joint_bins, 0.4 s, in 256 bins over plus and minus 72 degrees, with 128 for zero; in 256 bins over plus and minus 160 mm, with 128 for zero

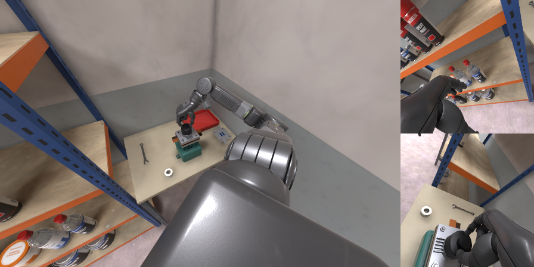R joints -11 61 26 105 87 -80 -38, 354 -450 244, -1 0 -100, 76 65 -1, 18, tips 16 24 124, 16 69 125, 7 45 63, -10 42 57, -22 42 51. L joints -11 6 -3 136 5 -87 3, 329 198 143, 0 0 -100, -100 8 0, 96, tips 15 12 123, 21 -106 124, 4 -106 125, -13 -107 122, -28 -104 102. Torso joints 384. Base. Head -58 47. Camera 31 -70 715, 36 -57 -74, -85 -53 0

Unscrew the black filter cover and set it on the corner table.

124 118 128 156 69 123 219 49 127 128 128 127 129 128 128 127 134 128 127 132 129 127 131 128 128 128 128 128 128 128 255 128 128 128 128 128 128 128 128 128 128 128 128 128 128 128 127 128 128 128 128 128
